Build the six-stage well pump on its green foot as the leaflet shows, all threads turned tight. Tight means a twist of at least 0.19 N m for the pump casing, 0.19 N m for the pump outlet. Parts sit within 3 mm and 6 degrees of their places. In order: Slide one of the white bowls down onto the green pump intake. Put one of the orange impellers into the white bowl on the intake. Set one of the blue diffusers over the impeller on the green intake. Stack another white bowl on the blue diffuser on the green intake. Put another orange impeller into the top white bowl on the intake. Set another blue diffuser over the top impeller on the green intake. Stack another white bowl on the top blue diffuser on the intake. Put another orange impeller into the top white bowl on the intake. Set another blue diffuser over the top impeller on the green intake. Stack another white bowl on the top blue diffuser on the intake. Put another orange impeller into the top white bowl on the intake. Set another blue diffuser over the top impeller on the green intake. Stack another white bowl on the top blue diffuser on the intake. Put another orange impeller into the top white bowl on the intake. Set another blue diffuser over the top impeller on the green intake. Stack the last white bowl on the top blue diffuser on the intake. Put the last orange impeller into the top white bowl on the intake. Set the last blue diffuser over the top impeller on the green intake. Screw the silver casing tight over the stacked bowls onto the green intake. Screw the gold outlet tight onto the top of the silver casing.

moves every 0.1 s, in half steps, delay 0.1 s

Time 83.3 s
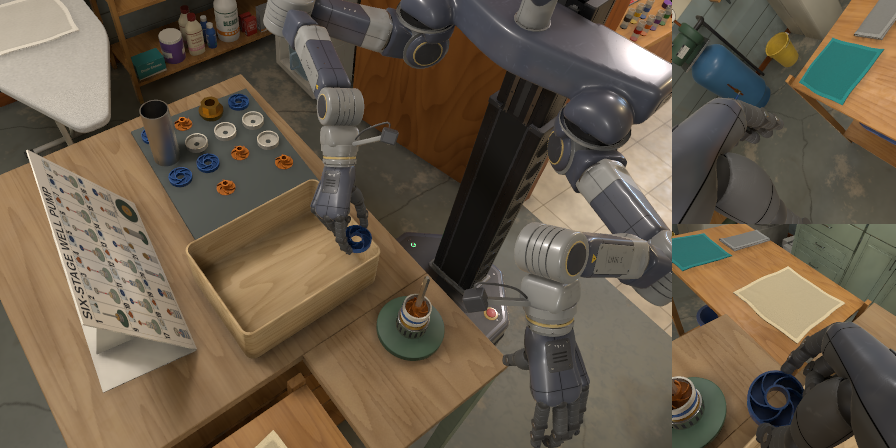C554 R523720399537591480453500412034t515514624i515580626m507545563r490542556l478541551e485673506 L574699319500600501479500598096t515512623i521394624m504394625r487393622l472396602e634685367

R604488446e526504403
R595496450e533502408
R579504458
R563510469
R540510483
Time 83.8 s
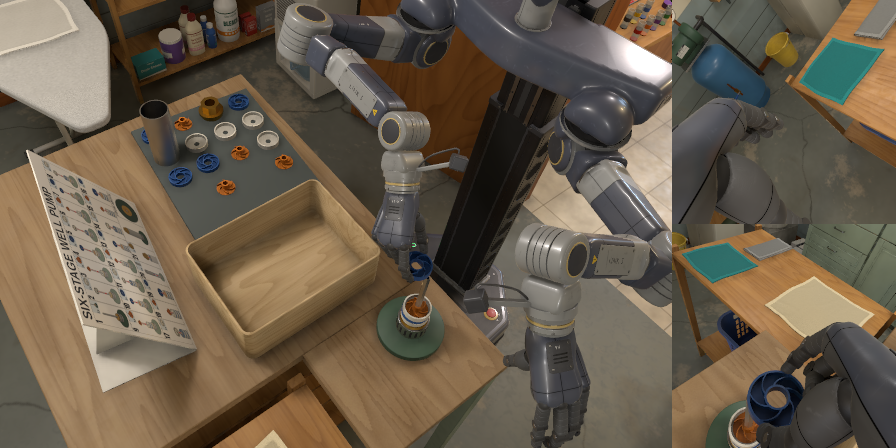C554 R547720386538591480453500412034t515514624i515580626m507545563r490542556l478541551e493673484 L574699319500600501479499598096t515512623i521394624m504394625r487393622l472396602e634685367

R522508492
R508504499t502513499r500501500
hold
hold
R502498502
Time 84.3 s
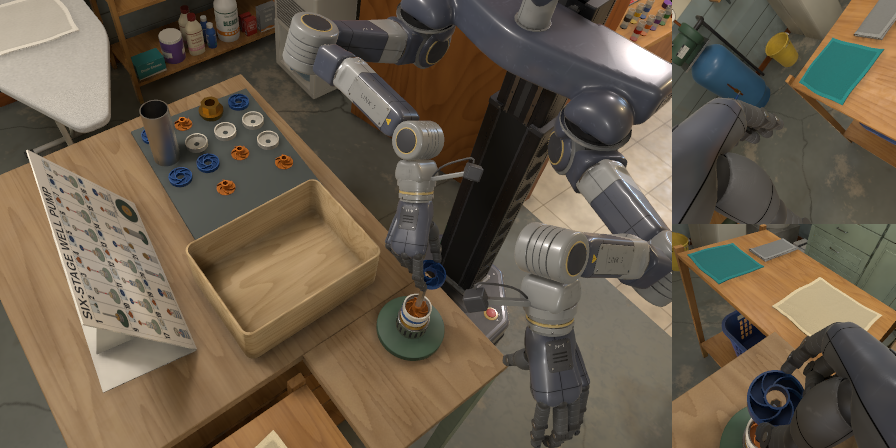C554 R550721385538590480453500412034t516514625i515580626m507545563r490543556l478541551e495673481 L574699319500600501479500598096t515512623i521394624m504394625r487393622l472396602e634685367

R502500502
R499504504
R497510504
R499514504
R499516504e500502498
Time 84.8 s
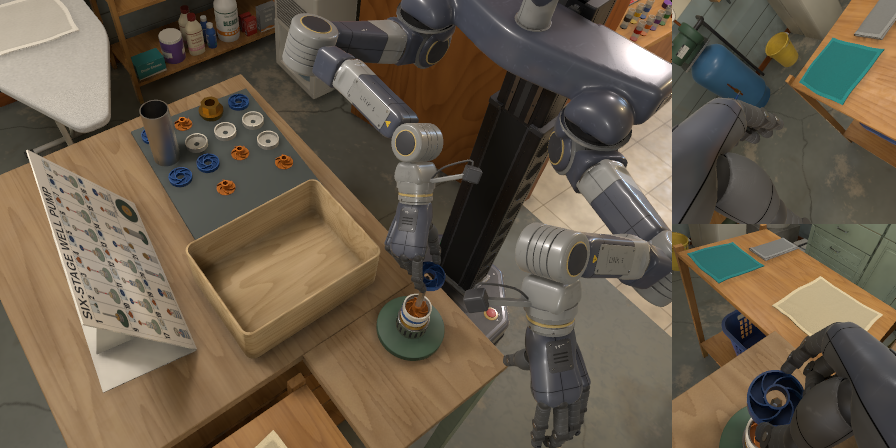C554 R550723384538590480453500412034t516514625i515580626m507545563r490543556l478541551e494675481 L574699319500600501479499598096t515512623i521394624m504394625r487393622l472396602e634685367

R499526504
R502538502
R502552502
R499562504e498530491
R499566504e498530491
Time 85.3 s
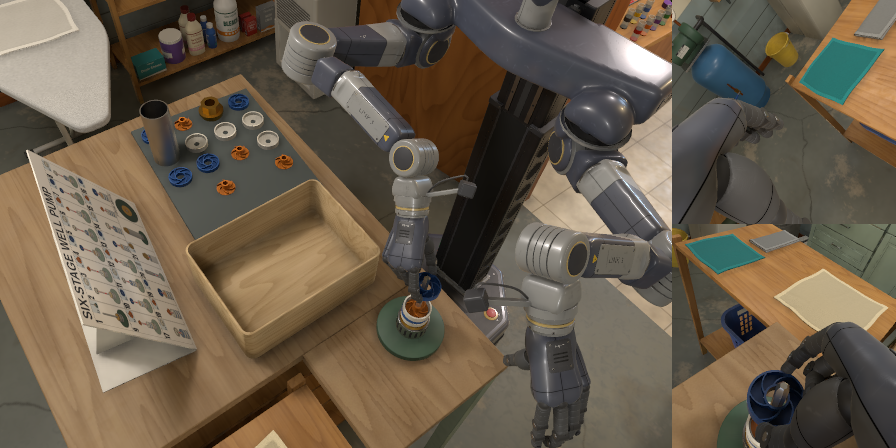C554 R550736384538591480453500412034t516514625i515580626m507545563r490543556l478541551e494680480 L574699319500600501479499598096t515512623i521394624m504394625r487393622l472396602e634685367

R499564504e498532491
R501552504
R501538504
R500526502
R500518502
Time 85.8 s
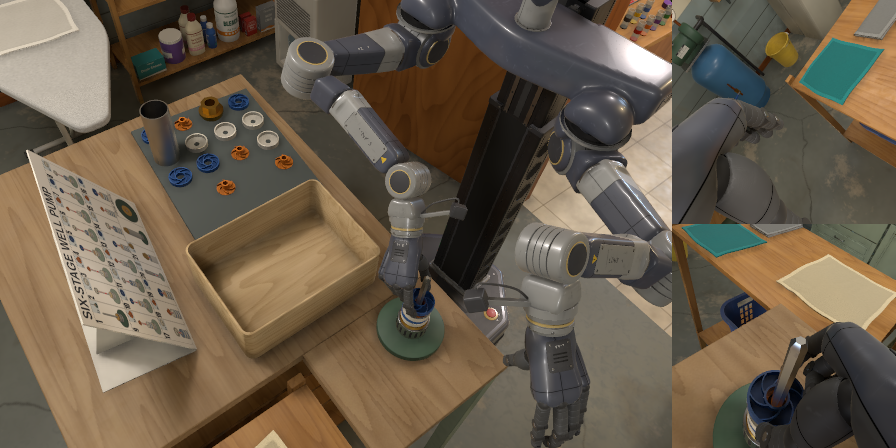C554 R550749384538590480453500412034t516514625i515580626m507545563r490543556l478541551e493687478 L574699319500600501479499598096t515512623i521394624m504394625r487393622l472396602e634685367

R501512504
R501510504
hold
hold
hold
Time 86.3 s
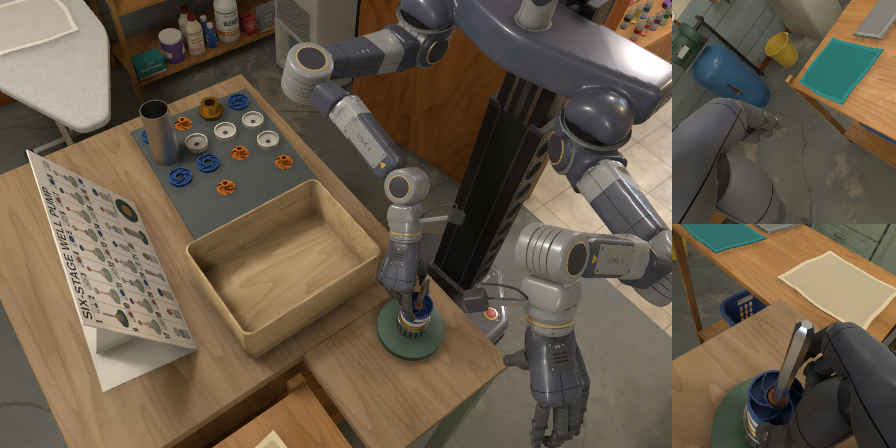C554 R550751385538590480453500412034t516514625i515580626m507545563r490543556l478541551e493689478 L574699319500600501479499598096t515512623i521394624m504394625r487393622l472396602e634685367

hold
hold
R499498504
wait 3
Rt500506499i500494499
R499496504t501500500i500499500
R499494504t500498500i500501500
R497490506t500498500i500503500
R488484512t500497500i500504500e496482511
R478478520t499495500i500505500m500499503r500499502l500499501e490478523
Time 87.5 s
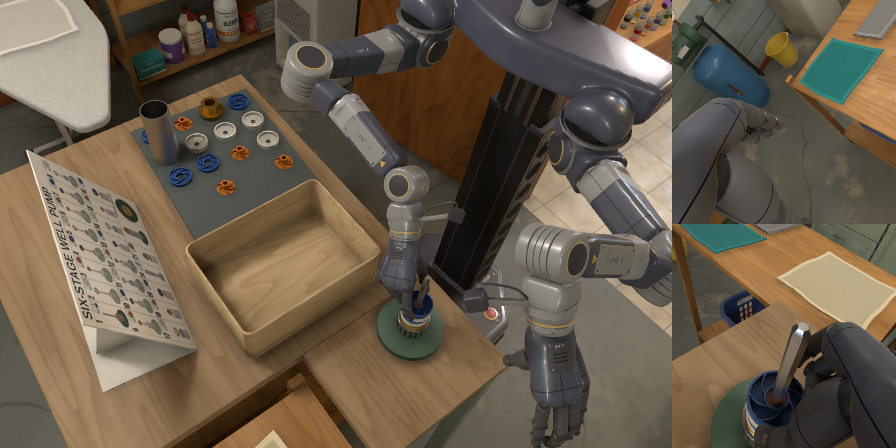C554 R549750385538590480453500412038t516512625i515583626m507545563r490543556l478541551e493687479 L574699319500600501479499598096t515512623i521394624m504394625r487393622l472396602e634685367

R462474540500498500500i500503500m500499506r500500504l501498505e477478547
R450472560500496500500r500499504l500499504
R438470580500496500500m500500506r500497504l500499503
R434470596500494500500m500500505r500497504l500500502e466474618
R432472605500492500500m500499505r500499505e476474632
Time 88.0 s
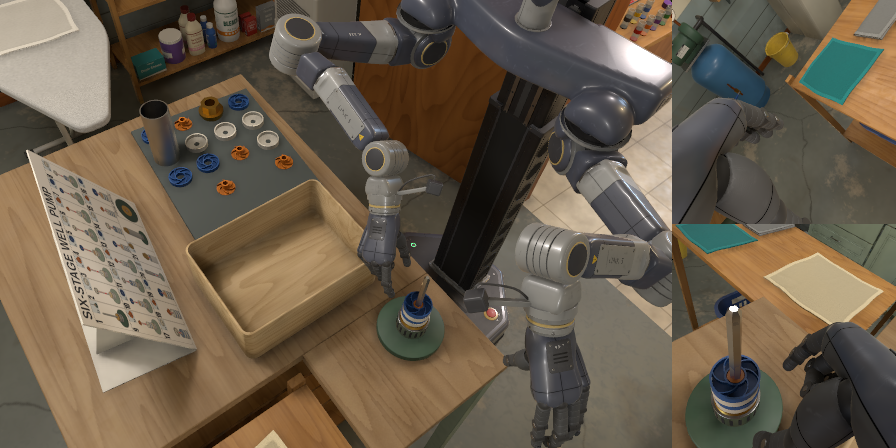C554 R536743400538591481455500411044t515507625i515586626m507544570r490540561l478539555e484680502 L574699319500600501479499598096t515512623i521394624m504394625r487393622l472396602e634685367

R433474608500490500500l501500502
R433478608500490500500e492530645
R433482608500490500500l500500502
R433490610500488498500l500500502
R433496610502488498500
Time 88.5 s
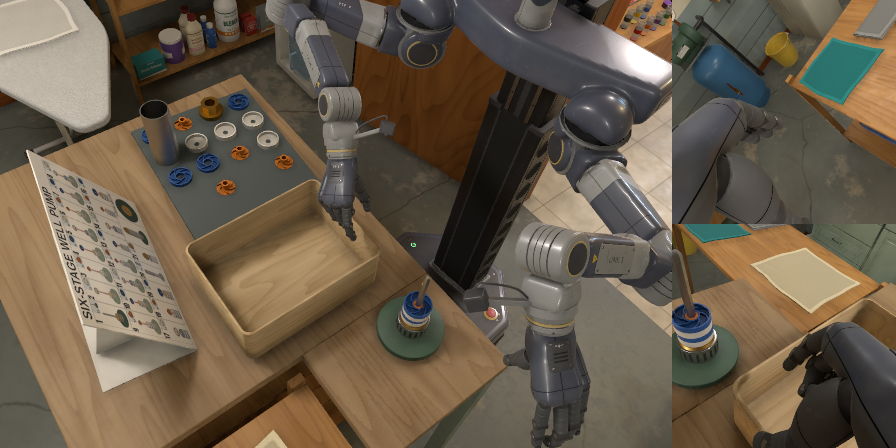C554 R517737429539591484463499407043t515507625i515586626m507543574r490540566l479539558e484686541 L574699319500600501479499598096t515512623i521394624m504394625r487393622l472396602e634685367

R435502610502488500500e545552618
R435508610500490500500e554556604
R433516608500490500500e557558588
R435522608500488500500e560556574
R436528606500488498500e556552559
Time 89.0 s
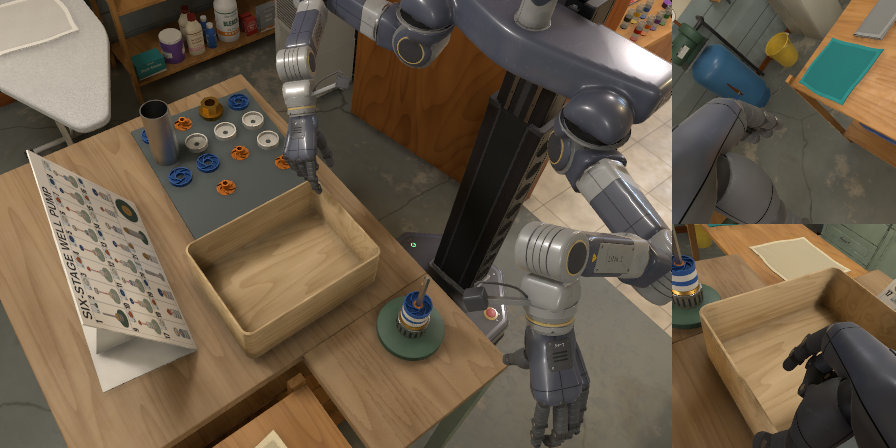C554 R499739459540591488472499404043t515507625i515586626m507543574r490540566l479539559e500701570 L574699319500600501479499598096t515512623i521394624m504394625r487393622l472396602e634685367

R436532604502490498500e549540544
R436538604502490500500e541538530
R436540604502490500500e534532523
R438544603502490500500e522524512
R439546601502490500500e511518504
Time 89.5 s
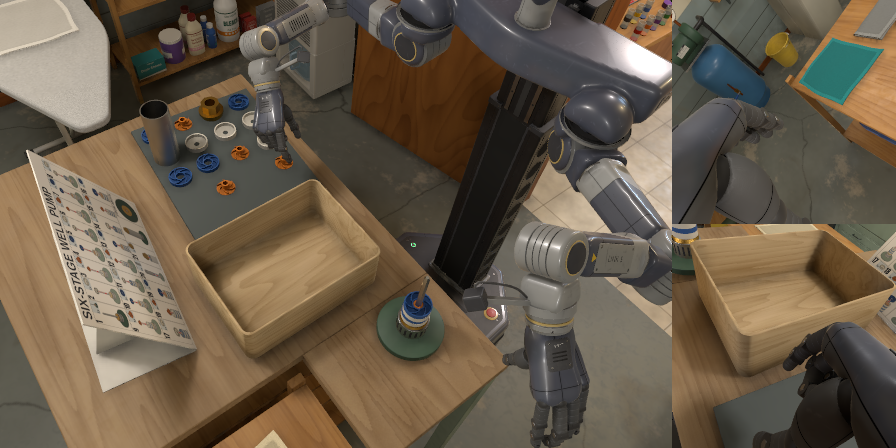C554 R481749488542590491481500402043t515507625i515586626m507543574r490540566l479539559e511711579 L573699319500600501479500598096t515512623i521394624m504394625r487393622l472396602e634685367

R441546597500490500500e506512501
R445544591e499512496
R454536575502496502500e493510493
R465528559502496502500e491504492
R479518539
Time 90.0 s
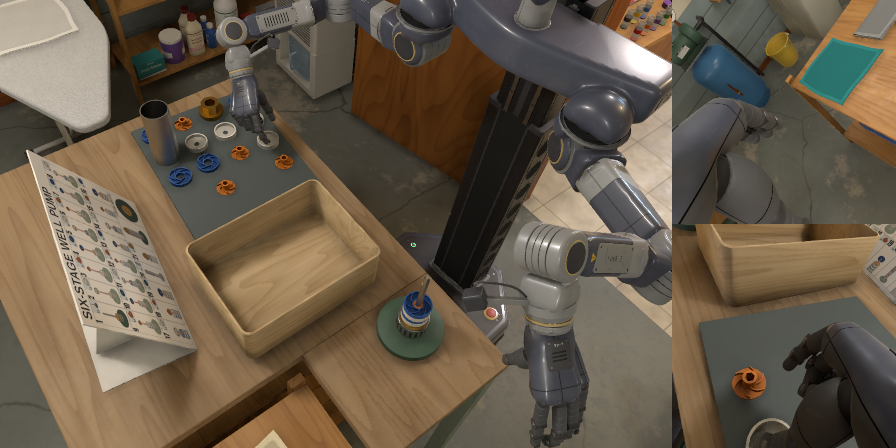C554 R466761512542590494487499401043t515507625i515586626m507543574r490540566l479539559e512715578 L573699320500600500479500598096t515512623i521394624m504394625r487393622l472396602e634685367

R488510522
R494504509
hold
hold
hold
hold
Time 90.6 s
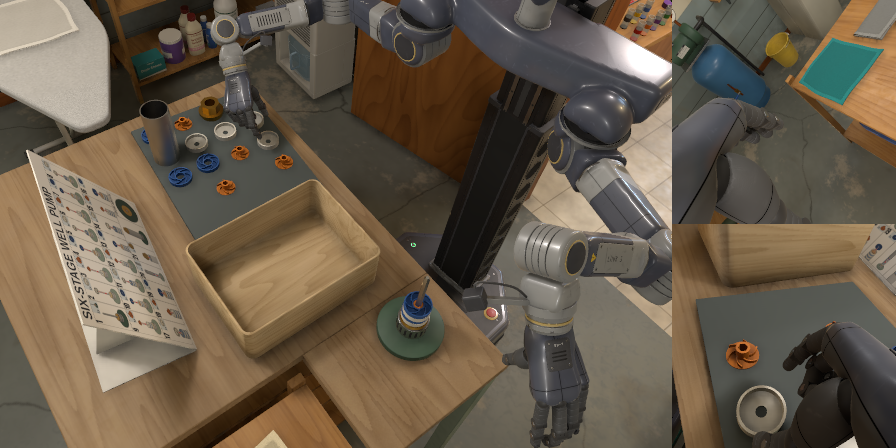C554 R463763516542591494488500401043t515507625i515586626m507543574r490540566l479539559e511715577 L573699319500600500479500598096t515512623i521394624m504394625r487393622l472396602e634685367

hold
R504498499
hold
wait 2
R508508501
R512518500
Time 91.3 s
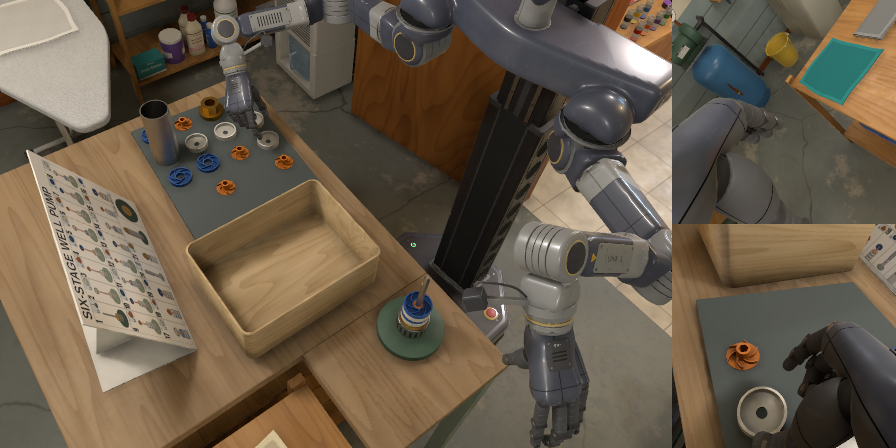C554 R464763516542591495488500401043t515507625i515586626m507543574r490540566l479539559e512715578 L573699319500600500479500598096t515512623i521394624m504394625r487393622l472396602e634685367

R514528501
R512534500
R508536499e501512496
R504534501
R502526500
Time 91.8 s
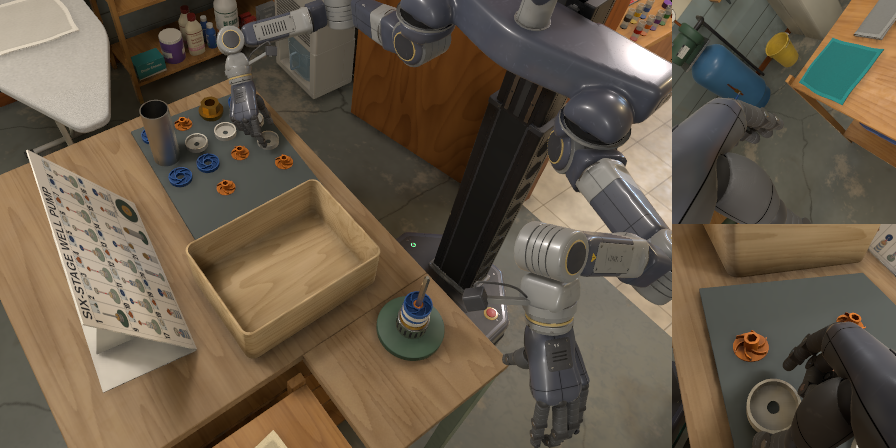C554 R466772516542591495488500401043t515507625i515586626m507543574r490540566l479539559e514719577 L573699319500600500479500598096t515512623i521394624m504394625r487393622l472396602e634685367

R502516500
R502506500
hold
hold
R502500500t500503500i500497500
R502502500t500511500i500489500
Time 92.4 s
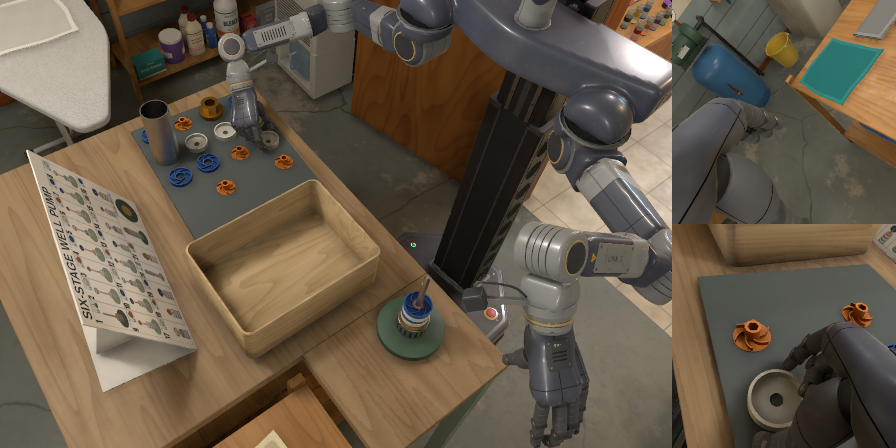C554 R466775516542591495488500401043t515507625i515586626m507543574r490540566l479539559e514721577 L573699319500600500479500598096t515512623i521394624m504394625r487393622l472396602e634685367

Ri500489500
R502498500t500510500i500496500
R505488497t499500500i500498500
R508476489t500504499i501492499m500500499r500500499l500500499
R517460477500502500500t501507499i502486498m500500497r500500497l501500497
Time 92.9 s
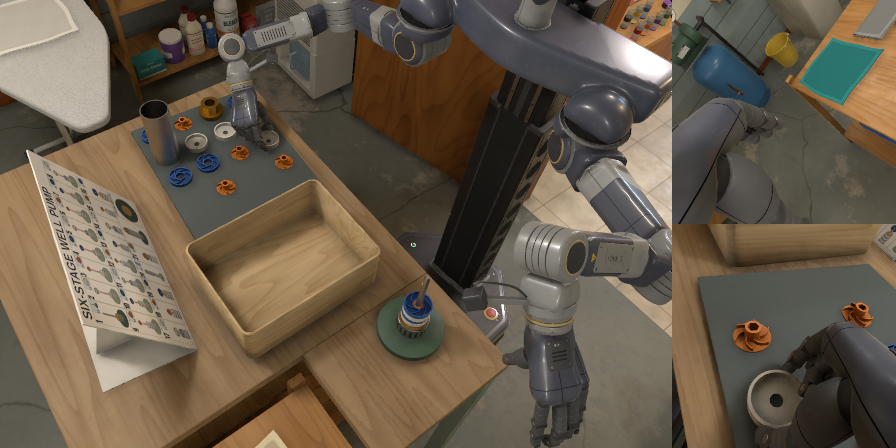C554 R467774515542591495488500401036t515511625i515580626m507543574r490540566l479539559e514720577 L573699319500600500479500598096t515512623i521394624m504394625r487393622l472396602e634685367

R528448460t501511499e504480511
R541440441500504500500t501514499i501488498m500500497r500500497l501501497e502476511
R551436424m500500497r500500497l500500498e497478506
R556436415500506500500m500500497l500500498e492480501
R559438409498510500500m500500497r500500497l500500498e488478498
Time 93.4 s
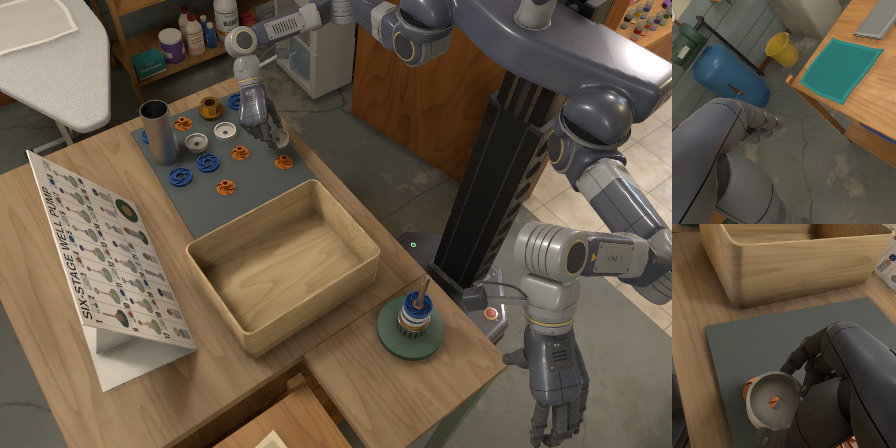C554 R476759500542591494485500401035t515510624i515577625m507543569r490540561l479540555e514714580 L573699319500600500479500598096t515512623i521394624m504394625r487393622l472396602e634685367

R561442410498510500500e481476492
R562446408498510500500m500500497r500501497l500501498e470472484
R562448406500510500500e460466476
R564450406500510498500m500500497l500501498e451460467
R564452406498510498500m500501498r499501499e447454458
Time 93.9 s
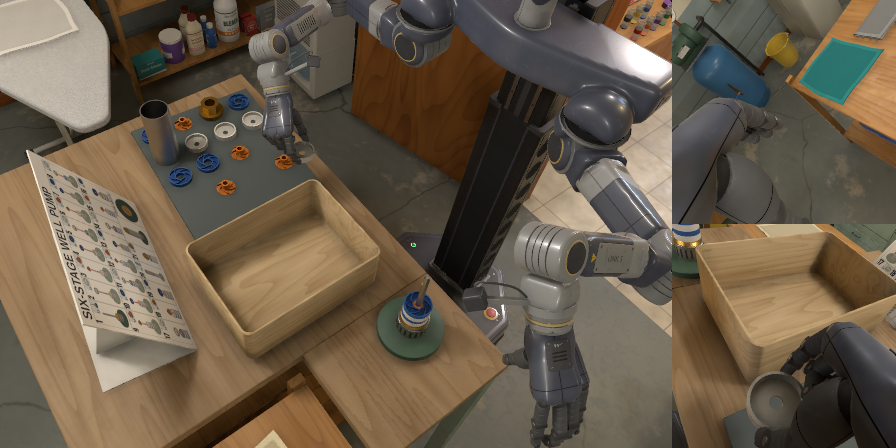C554 R493744474541591490476501403035t515511624i515577625m507543565r490541558l479541552e505705574 L573699319500600500479500598096t515512623i521394624m504394625r487393622l472396602e634685367

R562452404498510500500e441448444
R562454404498510500500e440440430
R564458404498510500500m500501499r500501499l500501500e443432414
R565460402500510500500
R567462402500510500500e449454389
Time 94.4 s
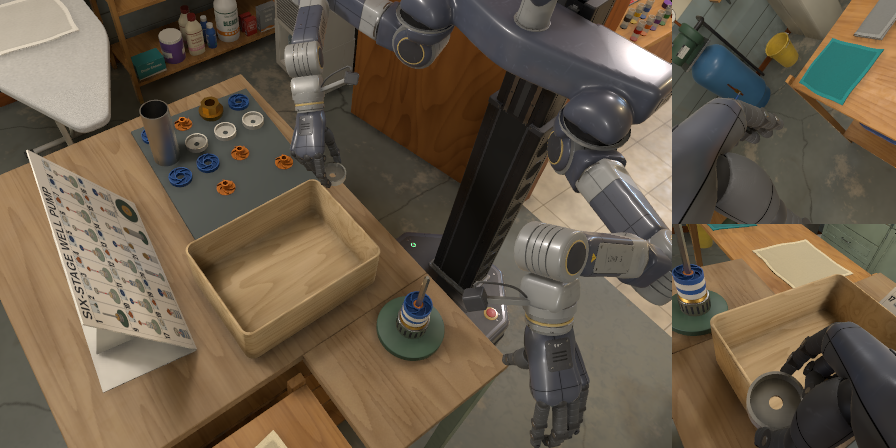C554 R510732447540591487468500405036t515511624i515577625m507545563r490542557l478542551e489687554 L573699319500600500479500598096t515512623i521394624m504394625r487393622l472396602e634685367

R565464402498510500500e455486378
R565466400498510498500e467482368
R565470400498510498500
R567472401498510500500
R567476400500510500500e514458366
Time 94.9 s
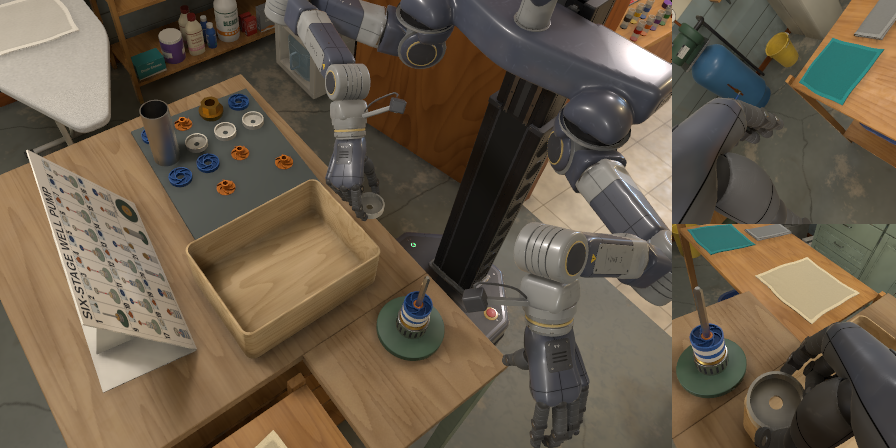C554 R528723418539590483460500408036t515511624i515577625m507545563r490542556l478542551e482678518 L573699319500600500479500598096t515512623i521394624m504394625r487393622l472396602e634685367

R567480400500510500500e528462371
R564486404498508500500e537476379
R559494411498506500500e538492393
R546502427e536500413
R534508445t502513499r500501499
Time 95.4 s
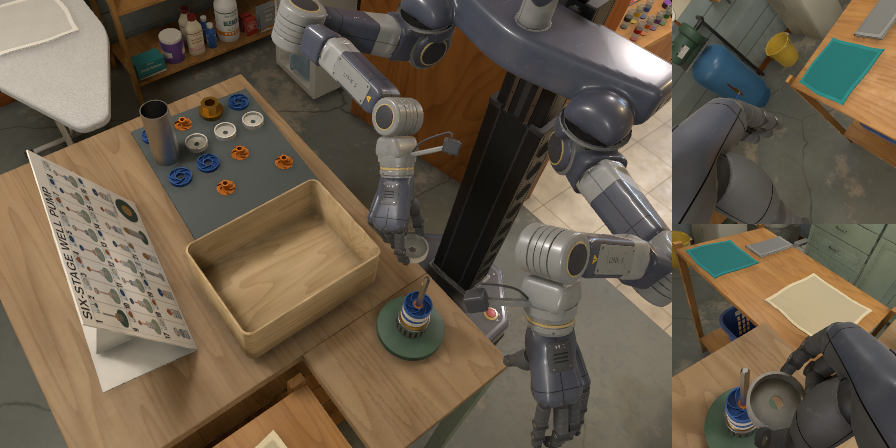C554 R544719393538590481454500411036t515511624i515577625m507545563r490542556l478542551e490672491 L574699319500600501479499598096t515512623i521394624m504394625r487393622l472396602e634685367

R523510466500502500500
R513510482
R505506495
hold
hold
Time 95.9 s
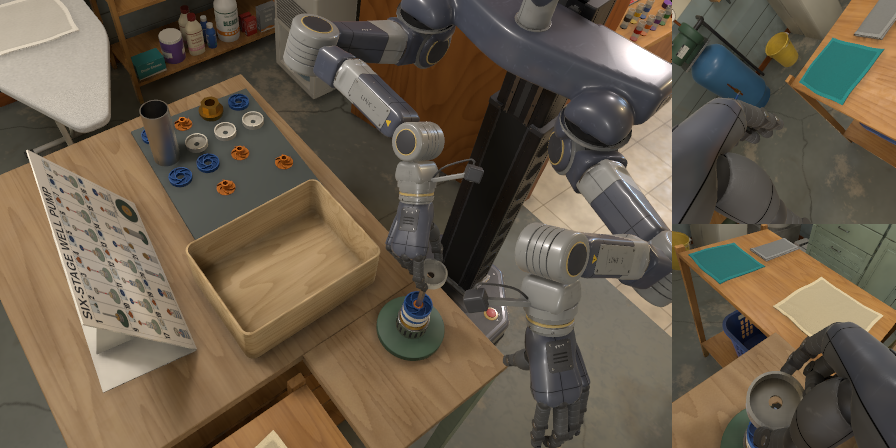C554 R550721384538591481453501411036t516511624i515577625m507545563r490543556l478542551e495674481 L574699319500600501479499598096t515512623i521394624m504394625r487393622l472396602e634685367

hold
hold
R499498506
hold
R499498506
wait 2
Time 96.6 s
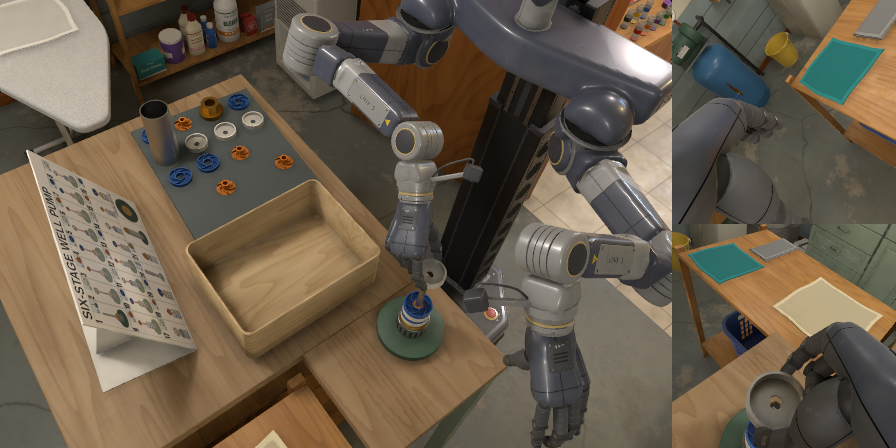C554 R550721384538590480453500412036t516511624i515577625m507545563r490543556l478542551e495674481 L574699319500600501479499598096t515512623i521394624m504394625r487393622l472396602e634685367

hold
R498500502
R498502502
R498506502
R499510504
R501512504
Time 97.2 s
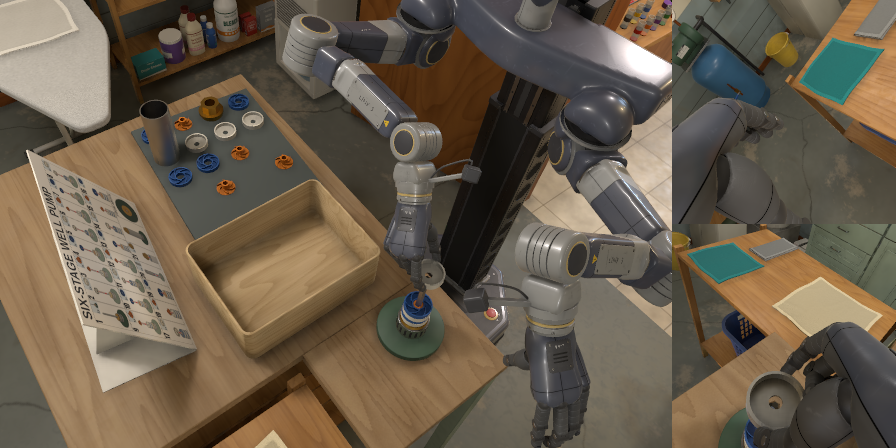C554 R549722384538590480453500412036t516511624i515577625m507545563r490543556l478542551e494675481 L574699319500600501479499598096t515512623i521394624m504394625r487393622l472396602e634685367

R501514504
R502522502
R500532502e499512496
R499546504e496516497
R499556504e497526493
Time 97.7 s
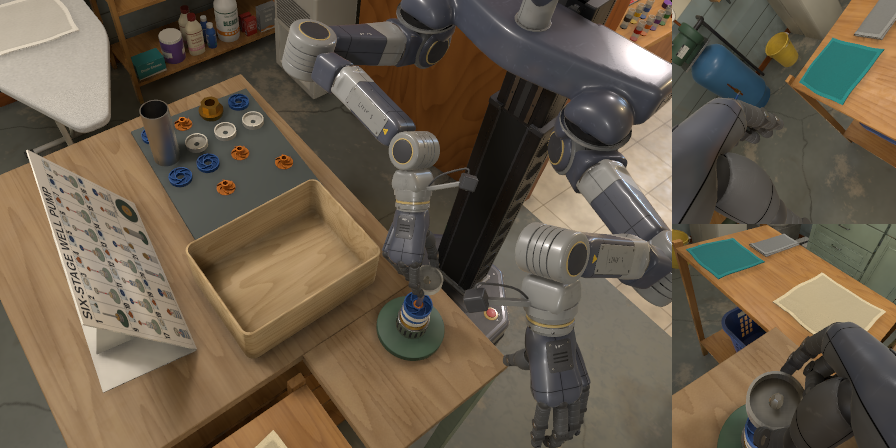C554 R550728384538590481453500412036t516511624i515577625m507545563r490543556l478542551e494677480 L574699319500600501479499598096t515512623i521394624m504394625r487393622l472396602e634685367

R501562504e498532491
R499564504e498534491
R499556504e497530493
R502544502
R502528502
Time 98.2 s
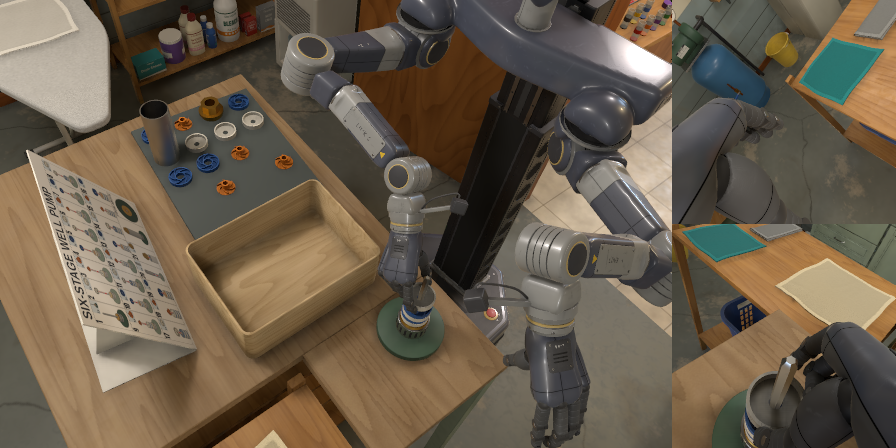C554 R549744384538590481454500411036t516511624i515577625m507545563r490543556l478542551e493685479 L574699319500600501479499598096t515512623i521394624m504394625r487393622l472396602e634685367

R499516504
R499506504
Rt500513499
hold
hold
Rt500507500i500494500
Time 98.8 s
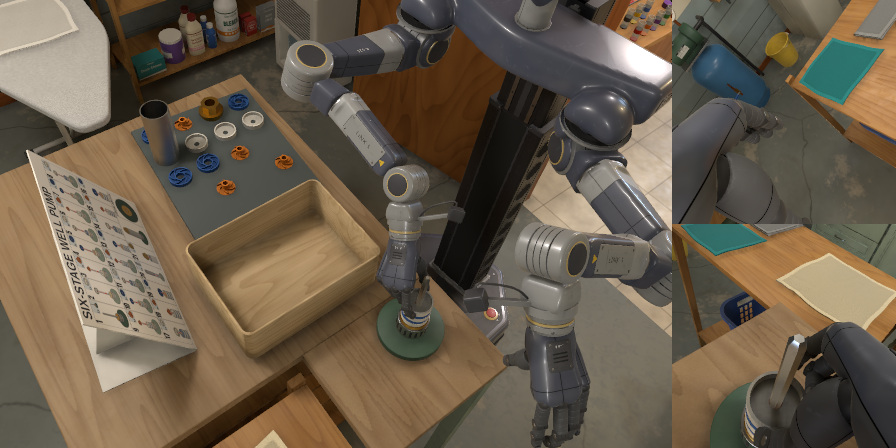C554 R549749384538590480453500412036t516511624i515577625m507545563r490543556l478542551e493688478 L574699319500600501479499598096t515512623i521394624m504394625r487393622l472396602e634685367

R500496502t501500500i500499500
R499492504t500498500i500501500
R497490506t500497500i500502500
R488484512t500497500i500504500
R476478522t500496500i500507500m500499503r500499502l500499501
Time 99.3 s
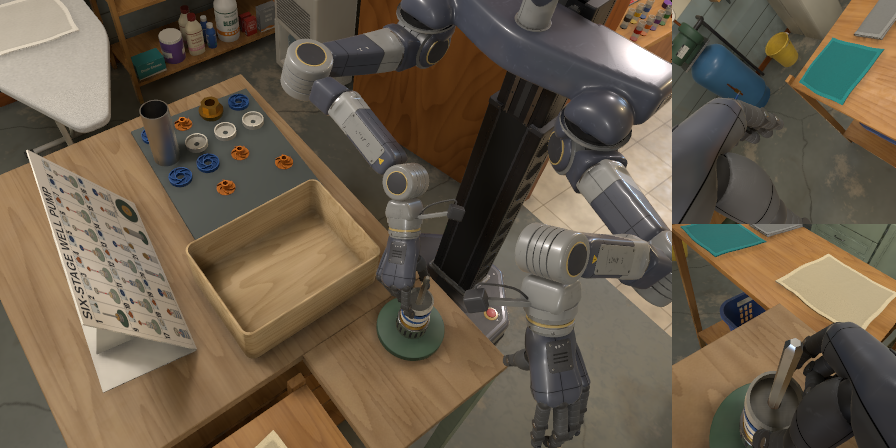C554 R548747385538590480453500412041t516507624i515580625m507545563r490543556l478542551e492687479 L574699319500600501479499598096t515512623i521394624m504394625r487393622l472396602e634685367

R456480539t499499500m500499507r500497503l501498505e474482550
R439484554t499501500m500498507r500499505l500499503e469482568
R422488569500498500500m500499507r500499503l501499505e463486593
R410492581500496500500m500500505r500501504l501499504e463494613
R403496586500494500500r500501504e472498621
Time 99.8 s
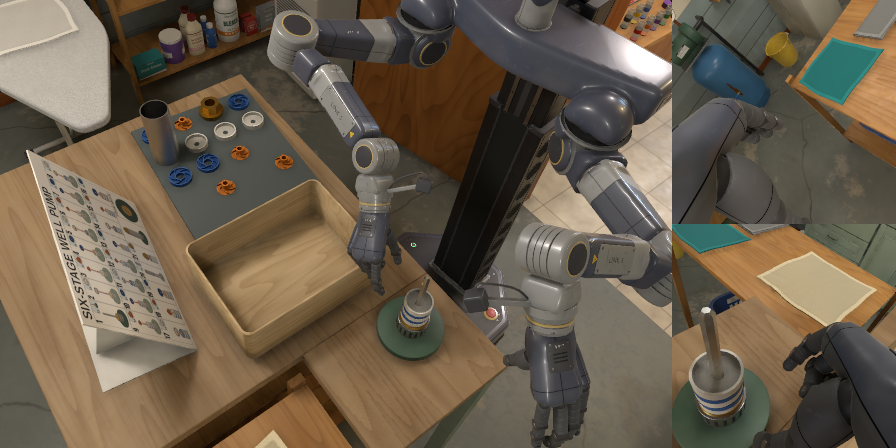C554 R530743400538591481454500411043t515507624i515586625m507543572r490541561l479540557e484683501 L574699319500600501479499598096t515512623i521394624m504394625r487393622l472396602e634685367

R405498586500494500500l500500502e482504621
R405498586500494500500r500500502l500500501e493514617
R403498586500494500500e501530616
R403498586500494500500m500500501r500499501e507546605
R403500586500494500500e514548598
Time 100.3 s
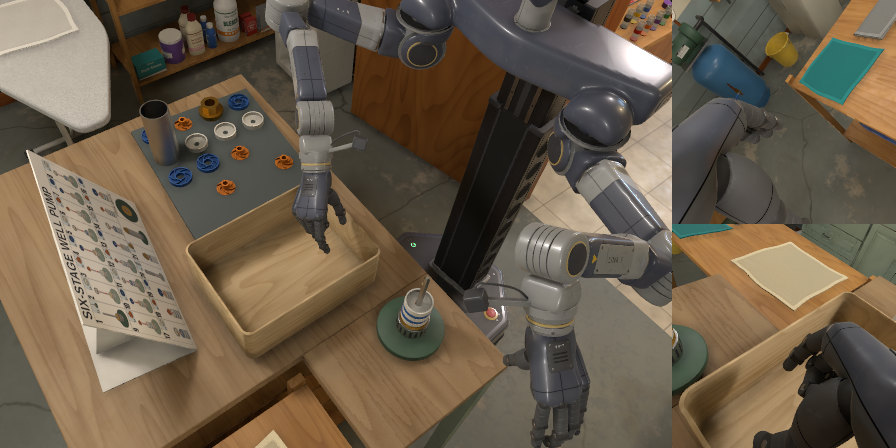C554 R503743423539590482459500409043t515507624i515586625m507543574r490541565l479539559e482688534 L574699319500600501479499598096t515512623i521394624m504394625r487393622l472396602e634685367

R405502586500494500500r500499501
R405502584502492502500
R403500584502492502500e522544555
R403502584500494500500e521532542
R405502584500494500500e515526527
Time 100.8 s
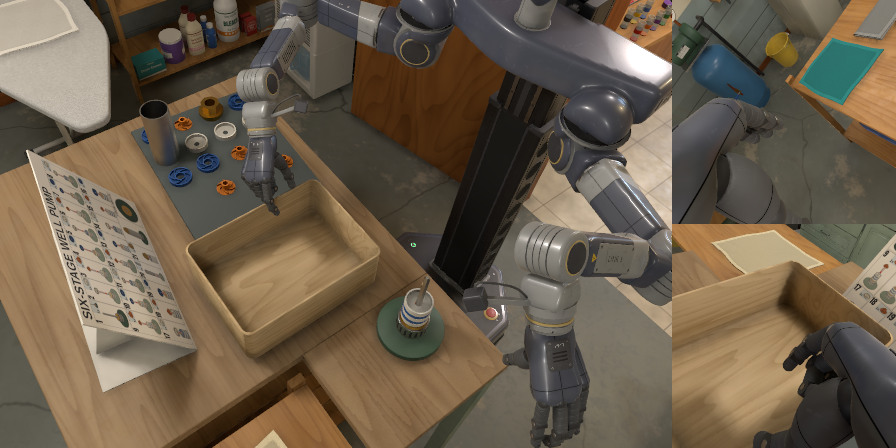C554 R476743447540590484464500407043t515507624i515586625m507543574r490540566l479539559e489700554 L573699319500600501479500598096t515512623i521394624m504394625r487393622l472396602e634685367

R405506584502494500500e511526516
R405512584502494502500e507522507
R408518583500494502500e500516498
R413530577e492514486
R420542569500496500500e492520478
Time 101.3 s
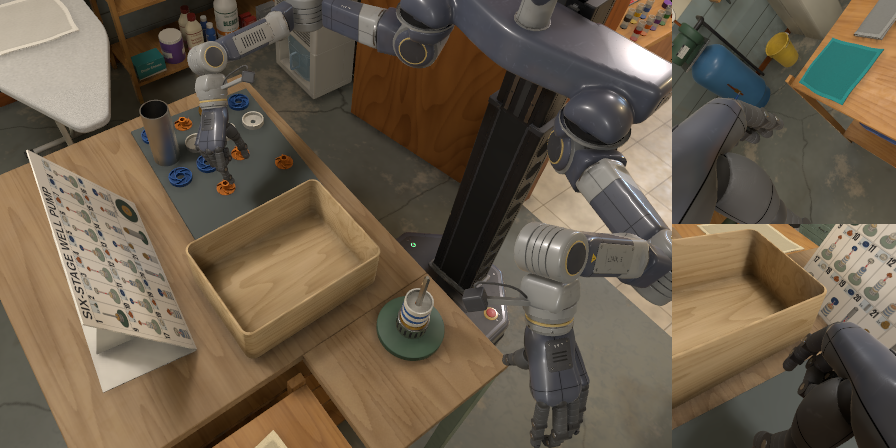C554 R450748469541590486468500405043t515507624i515586625m507543574r490540566l479539559e490706556 L573699319500600500479500598096t515512623i521394624m504394625r487393622l472396602e634685367

R442552550e491524474
R466556532502498502500e492522478
R485544518
R497528508
R502512502
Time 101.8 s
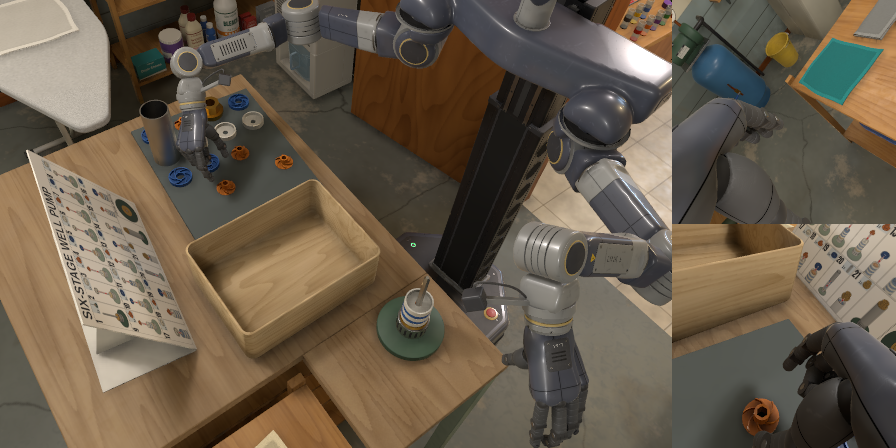C554 R440760477541590487470500405043t515507624i515586625m507543574r490540566l479539559e489711552 L573699319500600500479500598096t515512623i521394624m504394625r487393622l472396602e634685367

R502502500
hold
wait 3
R504498499
hold
hold
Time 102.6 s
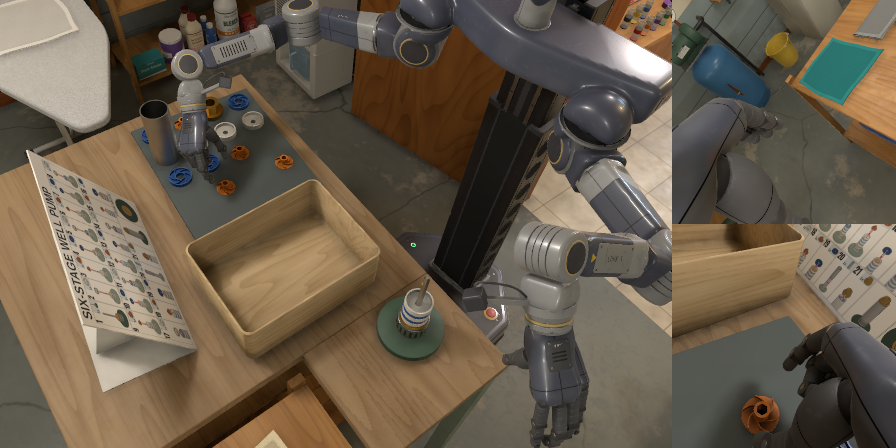C554 R440761477540591487470500405043t515507624i515586625m507543574r490540566l479539559e489712552 L573699319500600500479500598096t515512623i521394624m504394625r487393622l472396602e634685367

R502498500
hold
R502500500t500503500i500496500
R506506499t500511500i500488500
R513514498t500511500i500488500
R513520498t500510500i500488500
R510522500t500509500i500495500
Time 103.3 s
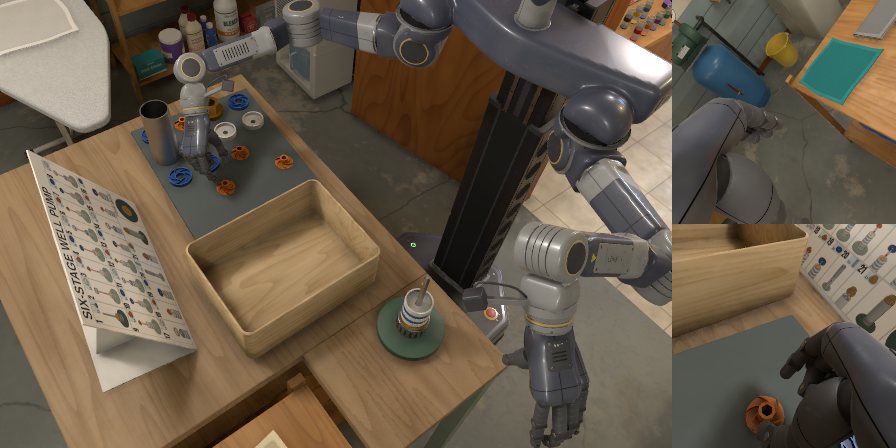C554 R442763477540591487470500405027t515517625i515575625m507543574r490540566l479539559e490713552 L573699319500600500479500598096t515512623i521394624m504394625r487393622l472396602e634685367

R508524499t500508500i500495500
R506524501t500500499i500496500
R504524501t500504499i501490499m500500498r500500499l500500499
R502522500t500501500i500499500m499500500r500500501l500500501
R502520500t500506500i500497499m500500499r500500499l501500500
